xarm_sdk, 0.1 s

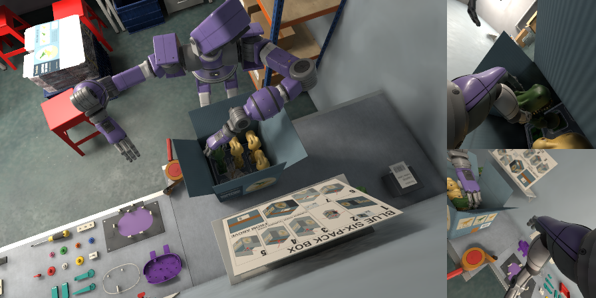R 468 -372 1202, 17 0 -99, 81 57 14, 96, tips 15 -36 106, 21 130 107, 4 130 109, -13 131 104. L 486 -36 1031, 24 -7 -97, -23 96 -12, 46, tips 15 -14 124, 21 -72 126, 4 -78 125, -12 -71 122. Base. Camera 877 31 2097, -35 -3 -94, 12 99 -8
right.set_servo_cartesian([468.5, -372.4, 1202.4, 172.0, 5.4, 124.5])
right.set_gripper_position(850)
right.move_thumb(14.7, -36.3, 106.2)
right.move_index(20.9, 129.6, 107.0)
right.move_middle(3.6, 130.0, 108.6)
right.move_ring(-12.8, 131.1, 104.4)
left.set_servo_cartesian([486.5, -36.1, 1030.6, -172.7, 12.2, -165.0])
left.set_gripper_position(407)
left.move_thumb(14.9, -14.3, 124.5)
left.move_index(21.4, -72.1, 125.6)
left.move_middle(4.0, -78.4, 125.3)
left.move_ring(-11.8, -71.1, 121.5)
base.move(0.0, 0.0, 0.0)

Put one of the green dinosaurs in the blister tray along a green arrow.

right.set_servo_cartesian([468.4, -372.6, 1202.2, 172.0, 5.4, 124.5])
right.move_thumb(14.6, -35.9, 106.7)
right.move_index(20.9, 130.1, 106.9)
right.move_middle(3.4, 129.5, 108.4)
right.move_ring(-13.0, 130.7, 103.8)
left.set_servo_cartesian([486.4, -36.2, 1025.2, -172.7, 12.2, -164.9])
left.set_gripper_position(276)
left.move_thumb(15.3, -35.1, 120.6)
left.move_index(19.7, -60.1, 122.5)
left.move_middle(4.6, -72.1, 124.1)
left.move_ring(-12.1, -67.9, 120.5)
base.move(0.0, 0.1, 0.0)
